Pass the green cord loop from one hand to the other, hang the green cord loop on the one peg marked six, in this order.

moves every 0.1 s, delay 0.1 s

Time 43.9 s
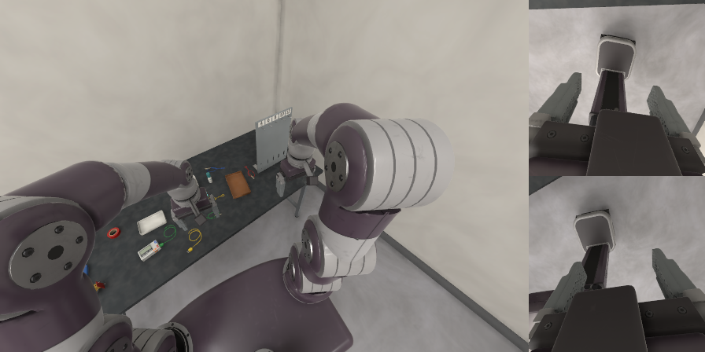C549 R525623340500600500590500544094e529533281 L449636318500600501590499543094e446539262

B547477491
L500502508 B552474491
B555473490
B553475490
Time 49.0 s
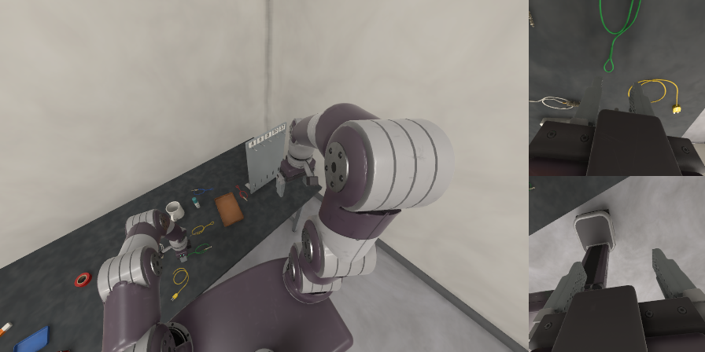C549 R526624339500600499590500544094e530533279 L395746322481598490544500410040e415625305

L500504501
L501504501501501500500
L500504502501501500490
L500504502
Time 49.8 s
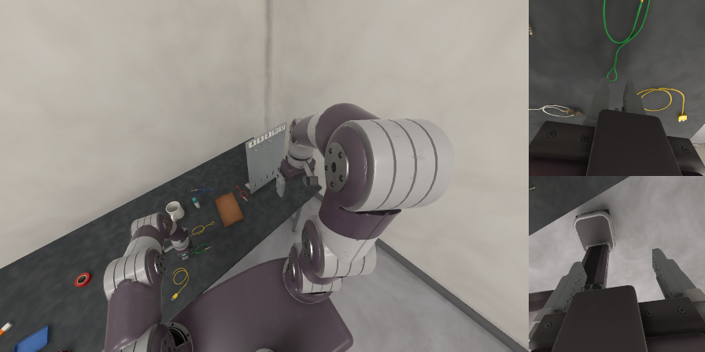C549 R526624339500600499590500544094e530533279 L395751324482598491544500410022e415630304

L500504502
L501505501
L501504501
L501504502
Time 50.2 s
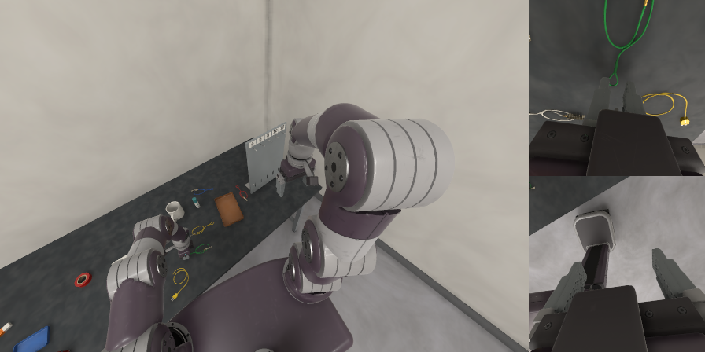C549 R526624339500600499590500544094e530533279 L395753325482598491544500410022e416633304

L501505501501501500500
L501505501
L501504501
L501504501
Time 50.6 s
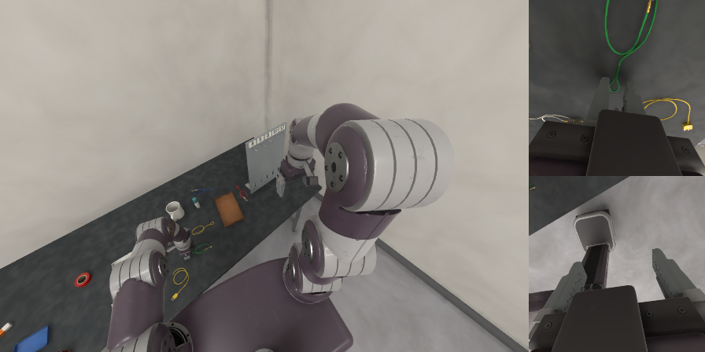C549 R526624339500600499590500544094e530533279 L395756325482598492543500410022e416636304

L501504500
L501505500
L501504501
L500499499
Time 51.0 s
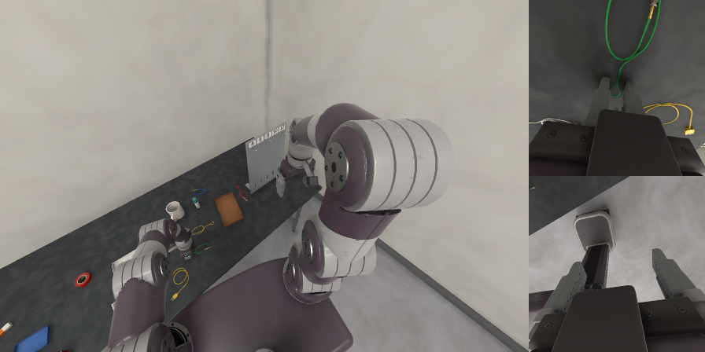C549 R525624339500600499590501544094e530533280 L395757326481598492543500410021e417638304

L500499499500500500500
hold
hold
hold
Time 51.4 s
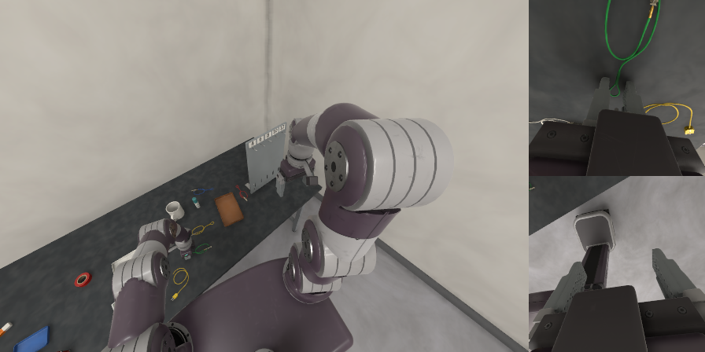C549 R525624339500600499590500544094e530533279 L395757326481598491543500410022e417637304

hold
L500499500500500500478
hold
L500500500
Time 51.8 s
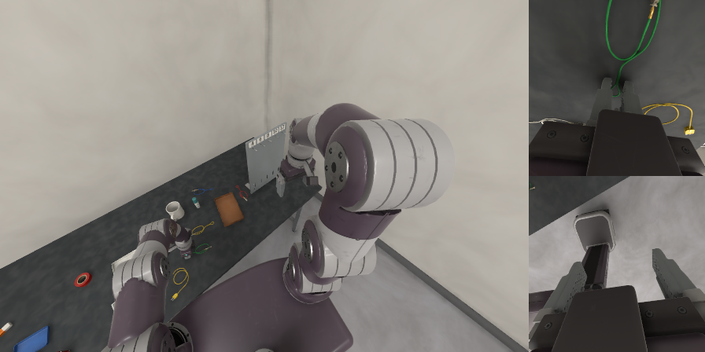C549 R526624339500600499590500544094e530533280 L395757326481598491543500410003e417637304

hold
hold
hold
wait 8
R499503514506501500500 L500489499
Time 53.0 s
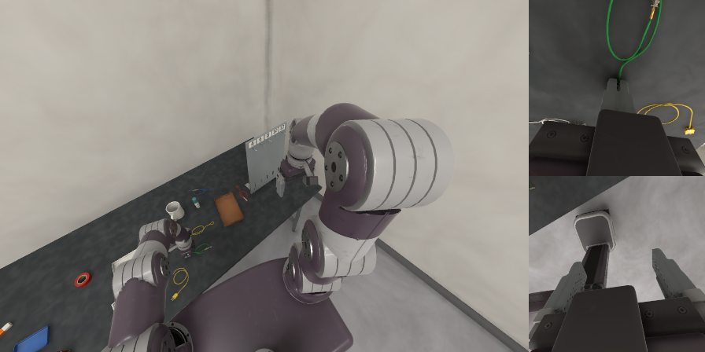C549 R525624339500600499590501544094e530533280 L395757326481598491543500410003e417637304

R498507529513502501495 L500478498
R499508535516502502500 L501471499500500498500
R499507536517502502496 L502469499501501496500
R499505540519502501500 L501464499501501496500
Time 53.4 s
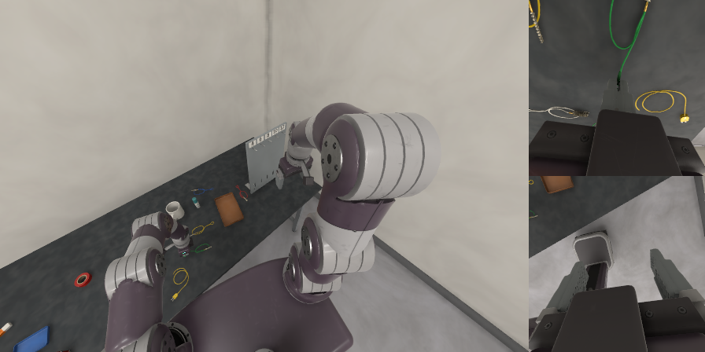C549 R525628354498598519591494540085e530534284 L396746326484598493542501409003e415625305

R498503545522503502494 L501459498501501496500
R498501550525503503500 L501451498500501495500
R498498554528504503494 L502443499501501494500
R499495553529504504500 L505439499501502493500
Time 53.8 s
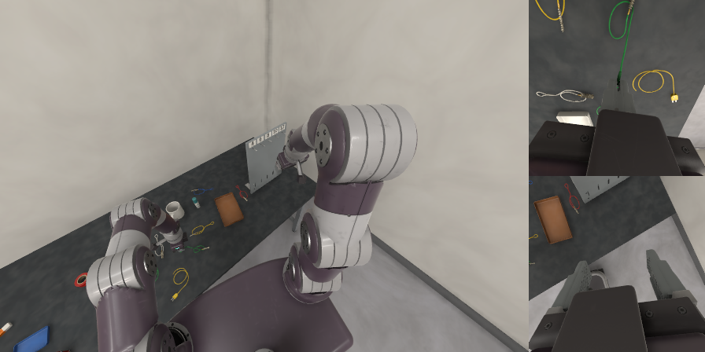C549 R524629376497586551594484532073e529535292 L396725326490599496541500409003e413603305

R499492549530503505494 L508438498501502492500
R499489541528502504500 L511439497502502492500
R496487534527499503495 L513439497502502491500
R488488525525493501500 L516443497502502491500
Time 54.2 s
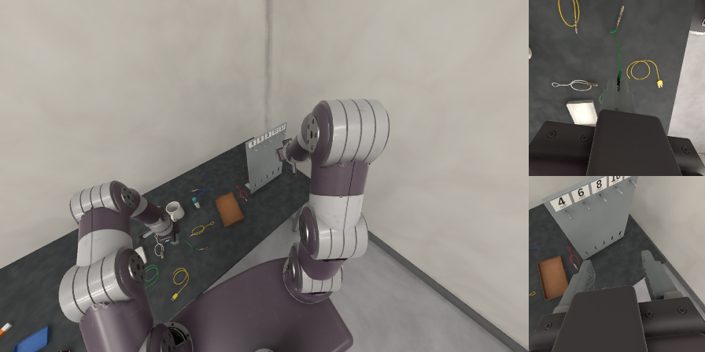C549 R523626394494559580595479522062e529539302 L400699326500600499538499407003e413579298

R478490516522486500495 L519447497502502492500
R466493507519480500500 L522451497501502492500
R457497497516475500495 L526454496501502492500
R448501485513470501500 L529457496502502493500
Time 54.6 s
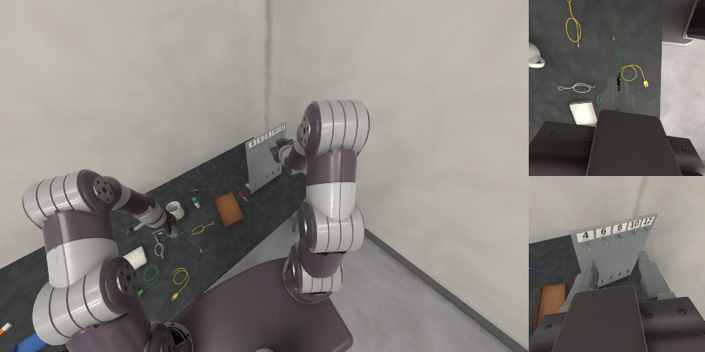C549 R509623399471535589587470540052e528544311 L409678325510599502535498406003e419562289

R445504474509468503496 L531462496502502493500
R446507463506467505500 L533465495502502493500
R449509454503466506495 L534467495502502494500
R455509447500466507500 L534470495502502494500
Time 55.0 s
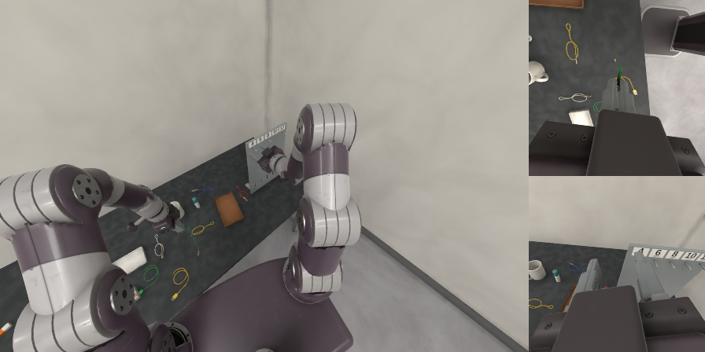C549 R487626385432525569562469572043e528548317 L423663323518598505532499405003e427551280

R461509442498466508497 L535473495502502494500
R467509436496466508500 L536473495502502494500
R474508433494467508495 L536473495502502494500
R482507429492468508500 L537473494502502494500
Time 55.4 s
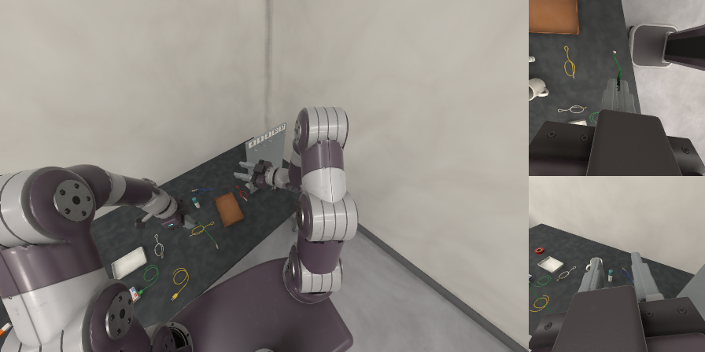C549 R472630360406518529525479594035e528553323 L438652322526596508530500405003e435544272

R489506429490469507500 L536473494502501494500
R496504442491474506500 L529478496501501495500
R500502458493481504496 L522483496501501496500
R502502466494485503500 L519486497501501496500
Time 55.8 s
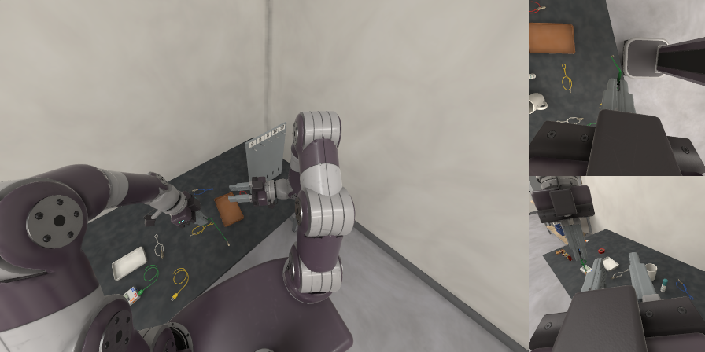C549 R469632336401511493492492599031e528558328 L450642320532594509529500404003e439540265

R503501467494486503500 L518486497501501497500
R505501471495488502500 L516487497501501497500
R505502475496490501500 L514489497
R503501484497493500500 L508494497
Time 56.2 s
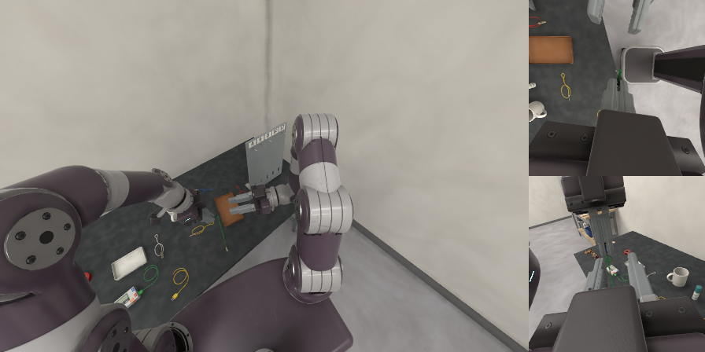C549 R471633324403507476475499597031e529560330 L458637319535593510528500404003e442538261

R501500494499497500500
hold
R499499499 L499499499
hold
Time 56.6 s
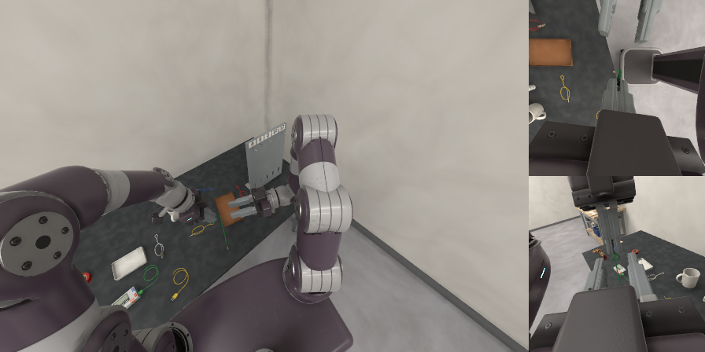C549 R471633323404507473473500596031e528561330 L458637319536593510527500404003e442538261

hold
hold
hold
hold
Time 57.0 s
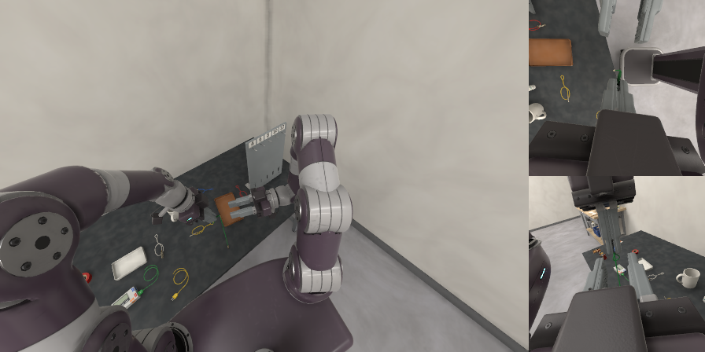C549 R471633323404507473473500596031e528561330 L458637319536593510527500404003e442538261

hold
hold
hold
hold
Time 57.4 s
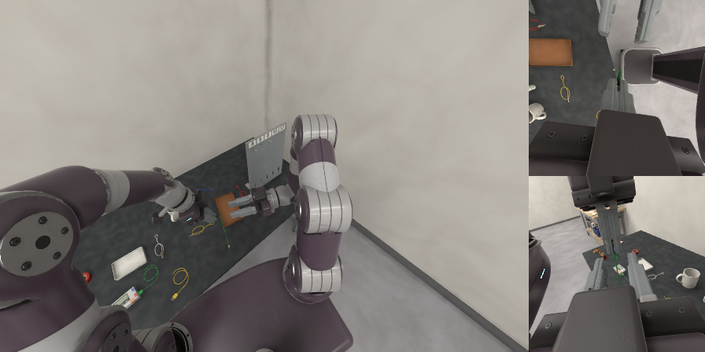C549 R471633323404507473473500596031e528561330 L458637319536593510527500404003e442538261

hold
hold
hold
hold
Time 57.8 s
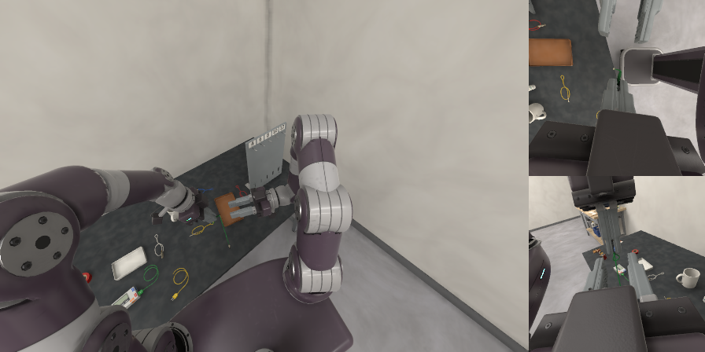C549 R471633323404507473473500596031e528561330 L458637319536593510527500404003e442538261

hold
hold
hold
hold
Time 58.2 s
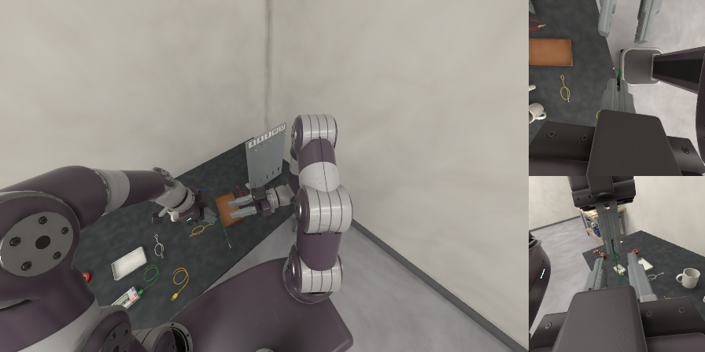C549 R471633323404507473473500596031e528561330 L458637319536593510527500404003e442538261

hold
hold
hold
hold
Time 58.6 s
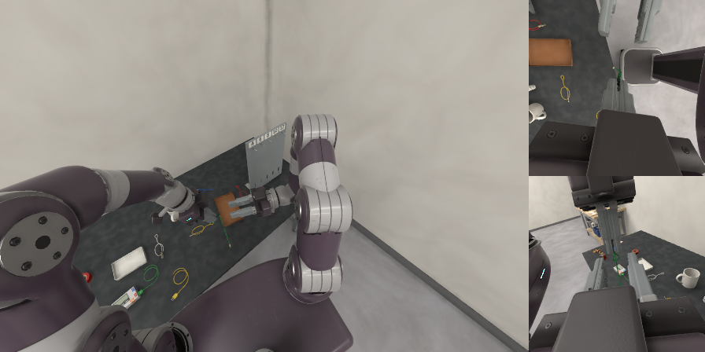C549 R471633323404507473473500596031e528561330 L458637319536593510527500404003e442538261

hold
hold
hold
hold
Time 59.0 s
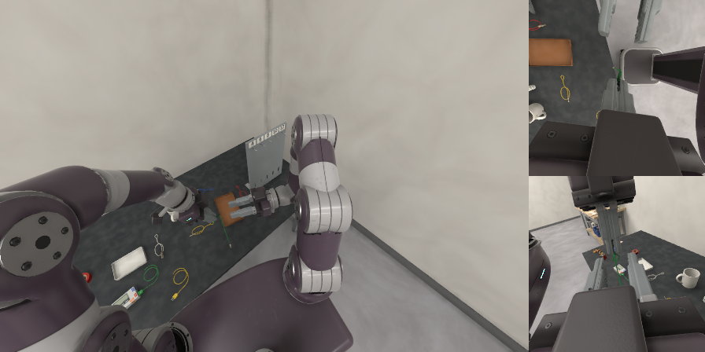C549 R471633323404507473473500596031e528561330 L458637319536593510527500404003e442538261

hold
hold
hold
hold
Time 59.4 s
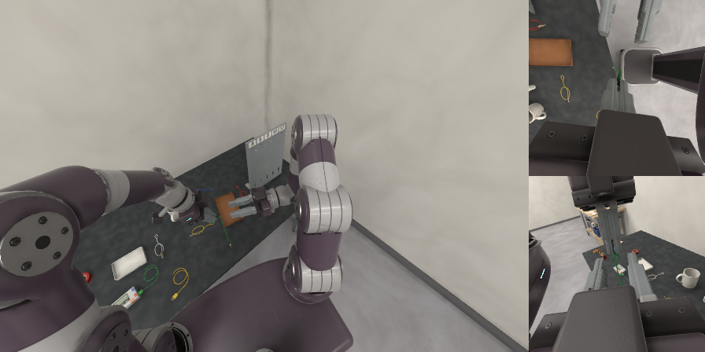C549 R471633323404507473473500596031e528561330 L458637319536593510527500404003e442538261

hold
hold
hold
hold
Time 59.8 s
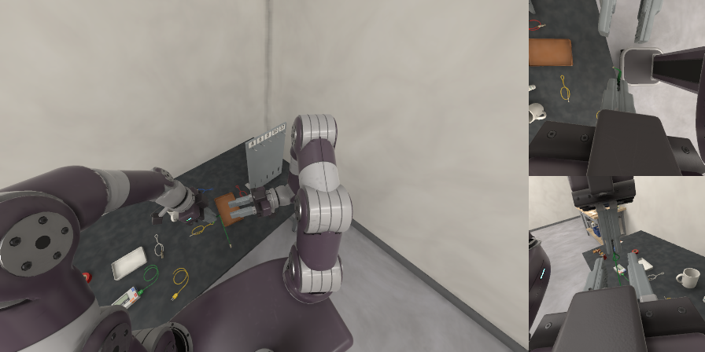C549 R471633323404507473473500596031e528561330 L458637319536593510527500404003e442538261

hold
hold
hold
hold
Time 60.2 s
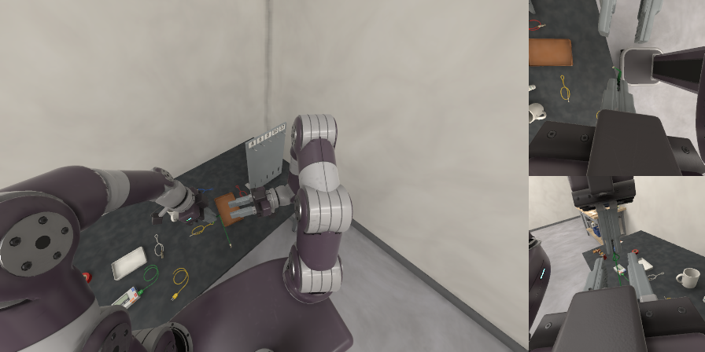C549 R471633323404507473473500596031e528561330 L458637319536593510527500404003e442538261

hold
hold
hold
hold
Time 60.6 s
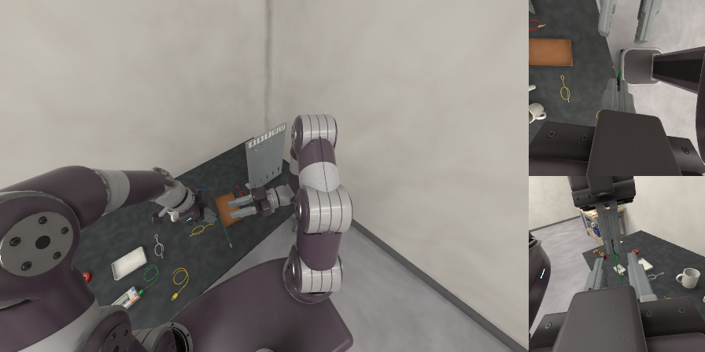C549 R471633323404507473473500596031e528561330 L458637319536593510527500404003e442538261

hold
hold
hold
hold
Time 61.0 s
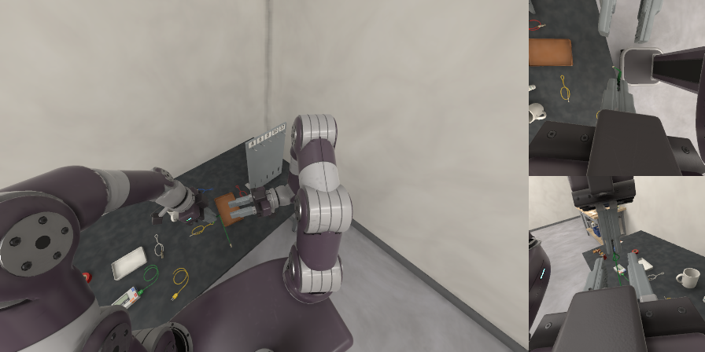C549 R471633323404507473473500596031e528561330 L458637319536593510527500404003e442538261

hold
hold
hold
hold
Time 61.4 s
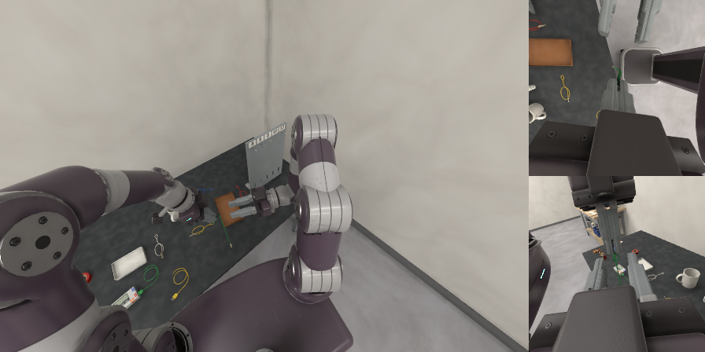C549 R471633323404507473473500596031e528561330 L458637319536593510527500404003e442538261

hold
hold
hold
hold
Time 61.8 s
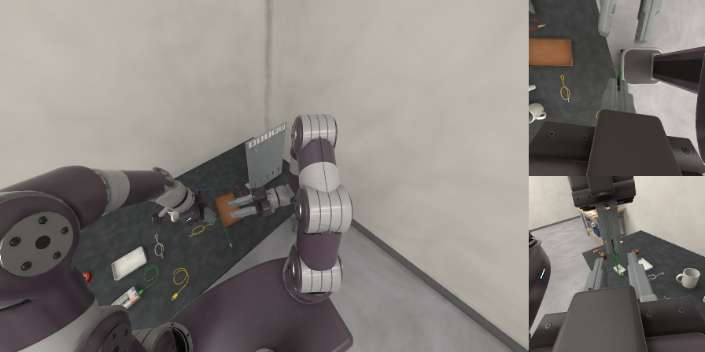C549 R471633323404507473473500596031e528561330 L458637319536593510527500404003e442538261

hold
hold
hold
hold
hold
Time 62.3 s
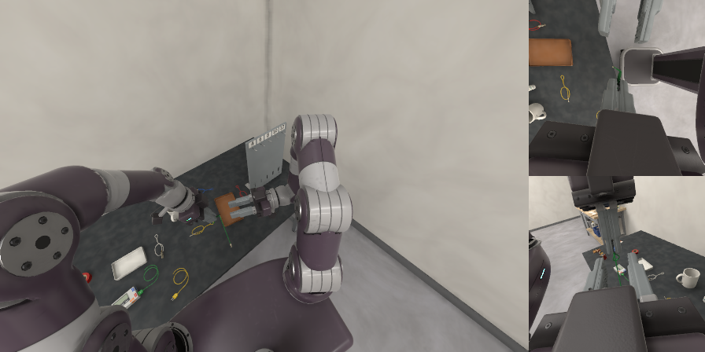C549 R471633323404507473473500596031e528561330 L458637319536593510527500404003e442538261

hold
hold
hold
hold
hold
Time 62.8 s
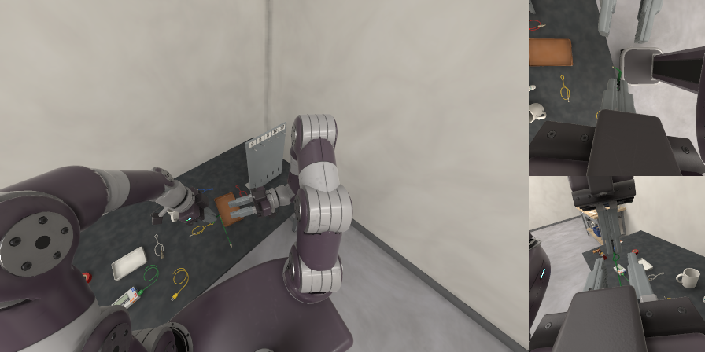C549 R471633323404507473473500596031e528561330 L458637319536593510527500404003e442538261

hold
hold
hold
hold
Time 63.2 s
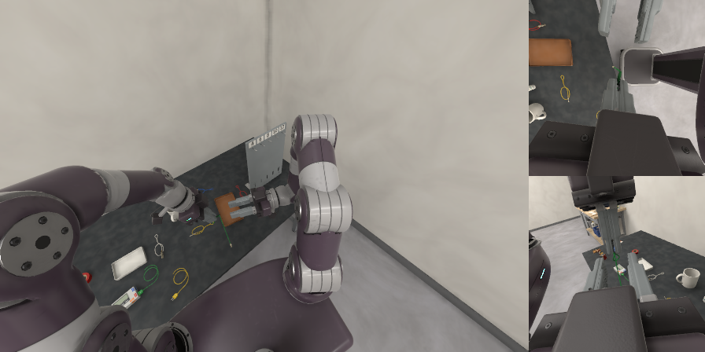C549 R471633323404507473473500596031e528561330 L458637319536593510527500404003e442538261

hold
R496500497500500500496
R492501495500500500492
R488501493
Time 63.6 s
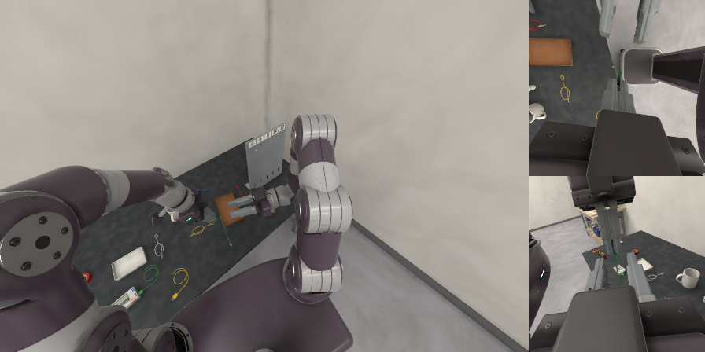C549 R470633323404507473473500596023e527561330 L458637319536593510527500404003e442538261

R486501493500500501496
R486501493
R488501494
R490501495
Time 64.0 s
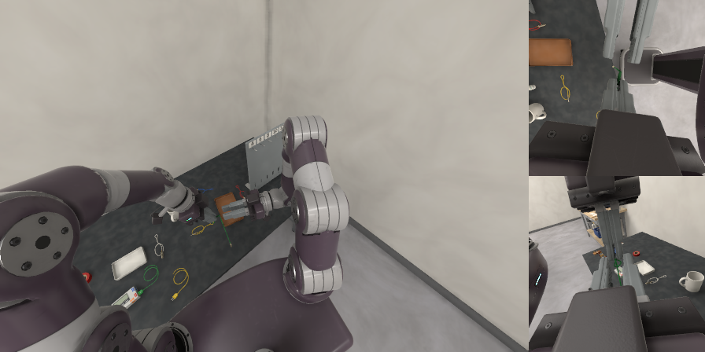C549 R465634321404506473472500596019e522562330 L458637319536593510527500404003e442538261

R492500497500500500497
R495499497
R496499497
hold
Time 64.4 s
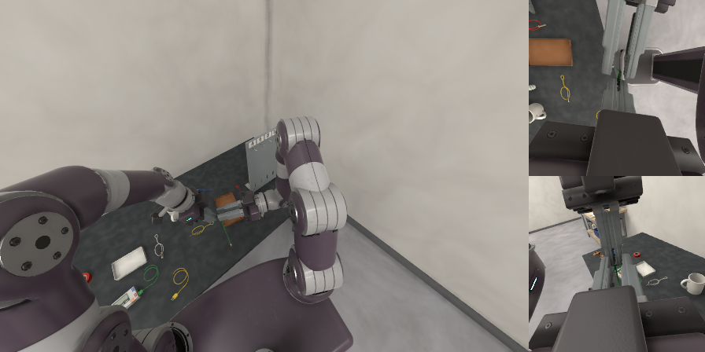C549 R461634320404506472472500596016e519562330 L458637319536593510527500404003e442538261

hold
hold
R500500499500500500484
hold
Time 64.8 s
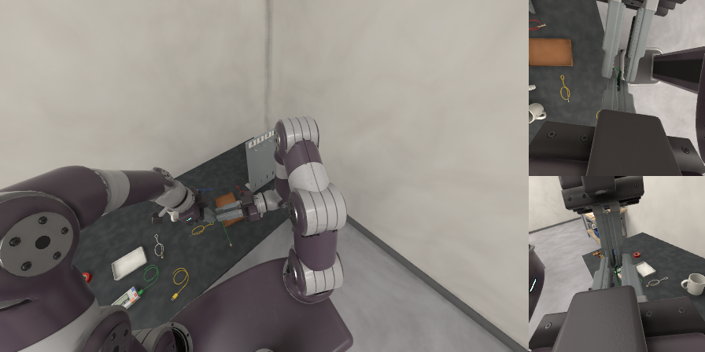C549 R461634320404506472472500596016e519562330 L458637319536593510527500404003e442538261

hold
hold
hold
hold
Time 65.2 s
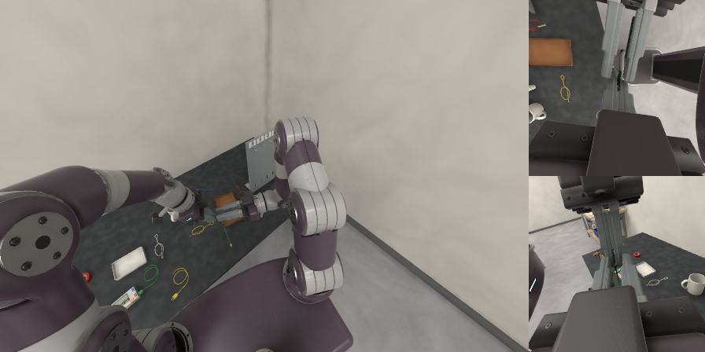C549 R461634319404506472472500596006e519563330 L458637320536593510528500404003e442538261

hold
hold
hold
hold
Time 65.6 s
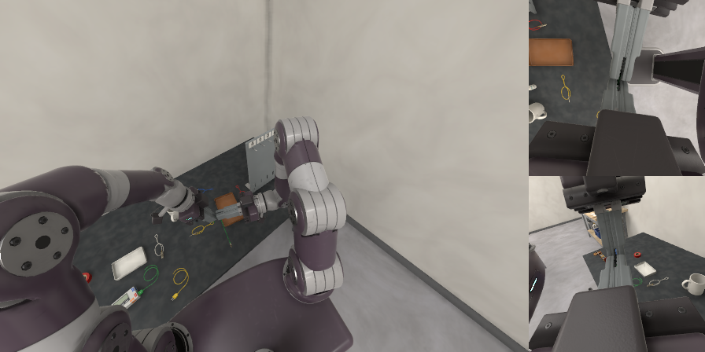C549 R461634319404506472472500596003e519563330 L458637320535593511528500404003e442538261

hold
hold
hold
hold
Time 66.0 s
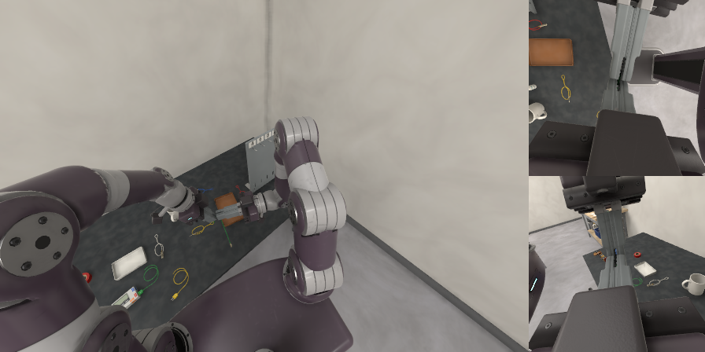C549 R461634319404506472472500596003e519563330 L458637320535593511528500404003e442538261

hold
hold
hold
hold
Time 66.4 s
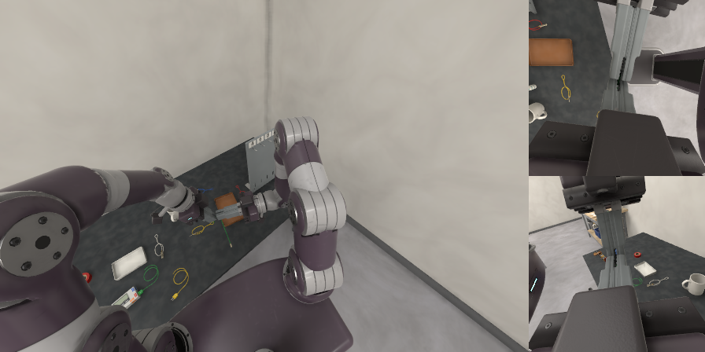C549 R461634319404506472472500596003e519563330 L458637320535593511528500404003e442538261

hold
hold
hold
L500499498500500500500
